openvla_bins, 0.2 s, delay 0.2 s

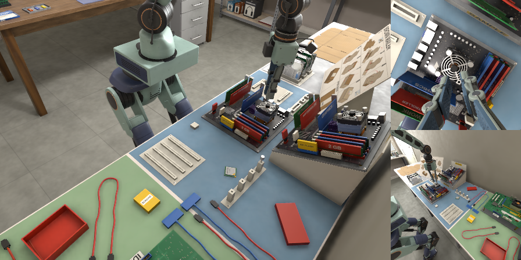R 248 -131 874, -4 73 68, 2 68 -73, 18. Base. Camera 630, 5 -73 -69

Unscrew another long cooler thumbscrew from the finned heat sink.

129 131 136 127 143 143 33 128 128 128
